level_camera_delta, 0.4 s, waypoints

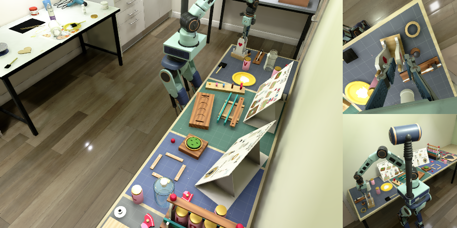R 599 976 1888, 0 100 0, 67 0 74, 26. Base. Camera 1141, 1 70 72, 100 -1 0

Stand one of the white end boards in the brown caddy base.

R500500500500500500474 B500500500
